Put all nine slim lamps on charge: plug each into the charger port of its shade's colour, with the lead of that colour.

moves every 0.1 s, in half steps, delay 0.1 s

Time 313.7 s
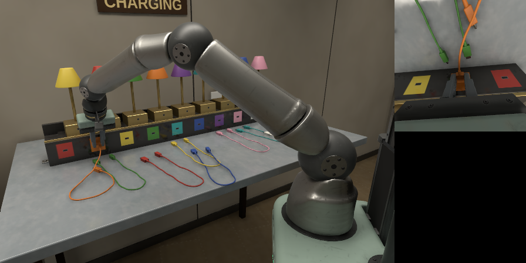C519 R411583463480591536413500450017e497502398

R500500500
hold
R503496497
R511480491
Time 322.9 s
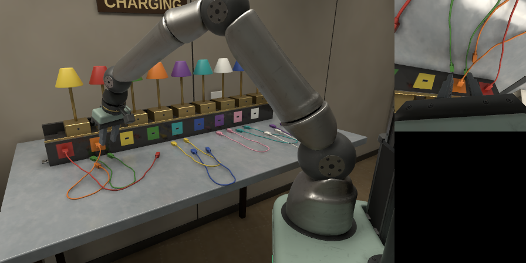C519 R424576452466590526439500421031e516485398

R503516484500508500500
R508534470500518500500
R510546461500524500500
R510548461500528500500
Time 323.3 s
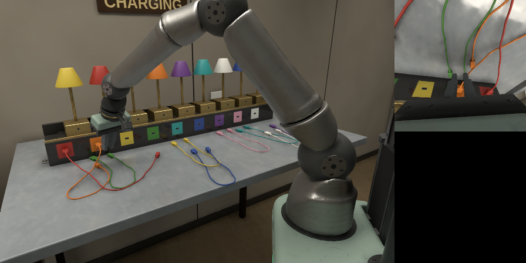C519 R425581448469590529432500427013e514485395

R508544470500520500500
R505536483501508498500
R502534494
R500532497500500500500
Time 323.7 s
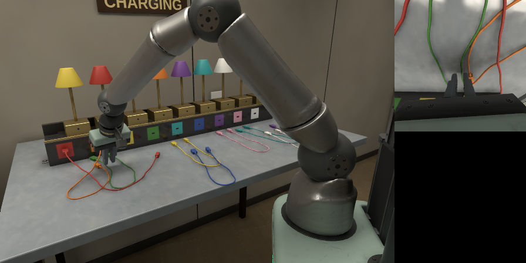C519 R426590442473590533424500435013e510488387

R500520500
hold
hold
R500500500500500500487
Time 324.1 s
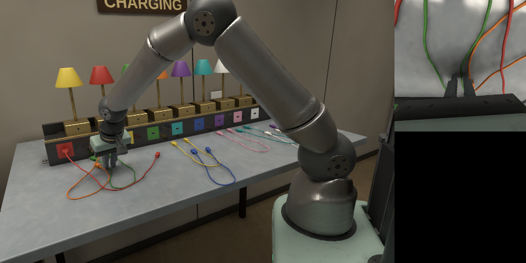C519 R426594442473591533424500435013e508490387

hold
hold
hold
R504500498500502500500
R518498492500508500500
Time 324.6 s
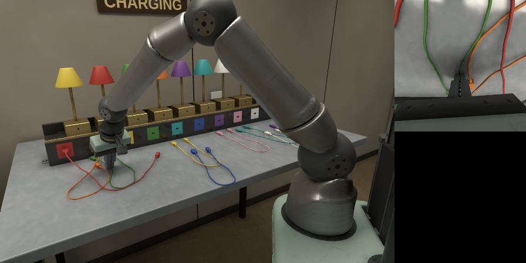C519 R426594442473590533423500436002e508490387

R534498485500516500500
R548496478500524500500
R555496477498526499500
R556496475498526499500
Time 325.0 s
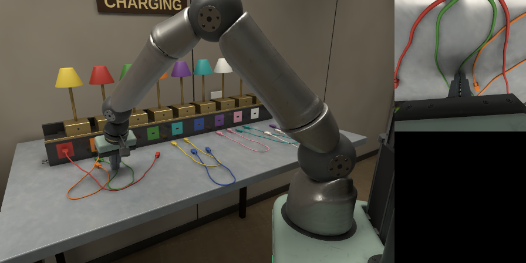C519 R433594439476590535417500445002e510487382

R555498477500526500500
R548498478501524498500
R537498485501518498500
R519500493500510500500
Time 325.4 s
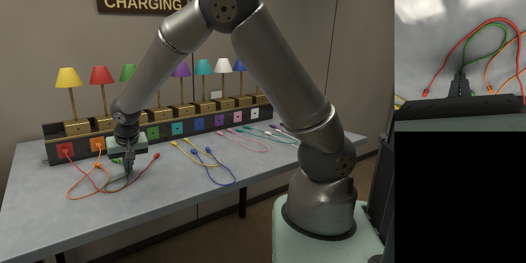C519 R445593434484591539408500462002e515484373

R505500497500502500511
hold
hold
hold
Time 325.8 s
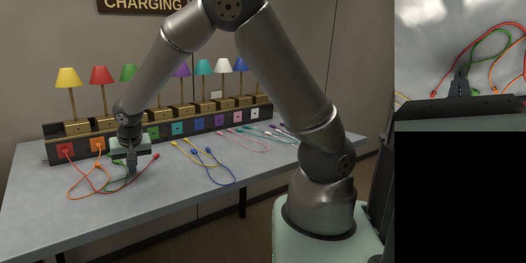C519 R447593433485591540406500465002e516484371

hold
hold
R500496500
R496476505
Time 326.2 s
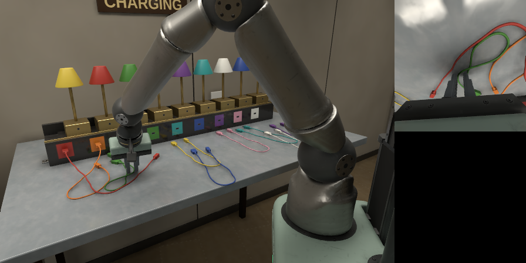C519 R447593433485591540406500465013e516484371

R489458509500498500516e514490502
R476464519500486500500
R463484526500472500500
R454492534500466500500
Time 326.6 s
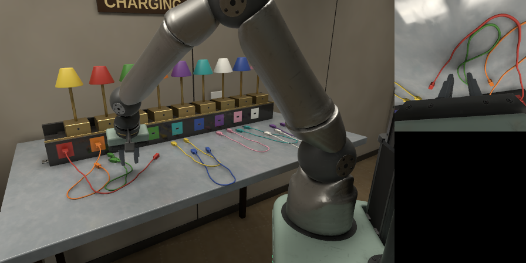C519 R445586435484591539408500461029e518482373

R449492537500464500500
R447494539500464500500
R450494536499466502500
R461494527499474502500
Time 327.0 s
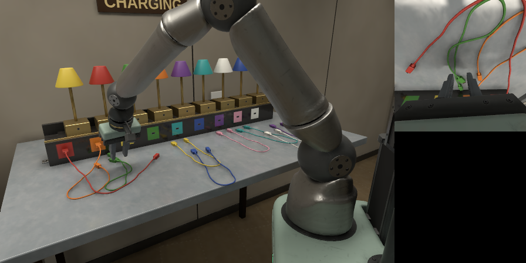C519 R432585444473591532424500435029e515484388

R474496520500482500500
R486498509500490500500
hold
hold
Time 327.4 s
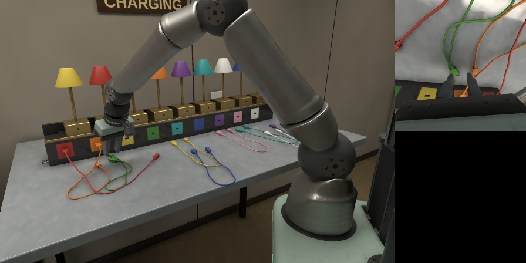C519 R427584448469591529432500427029e514485392

R500500500
R499500502500498500495
R499502507500492500500
R498504514500484500500
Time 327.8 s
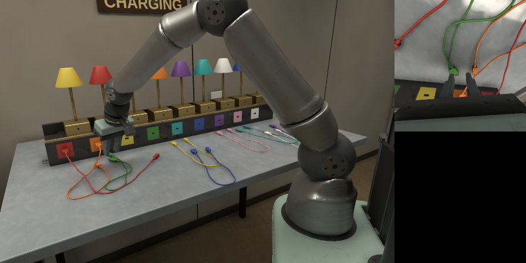C519 R427584448469591528434500425024e514485393

R497504519500476500500
R496506520500472500500
R497506521500470500500
R498508517500472500500
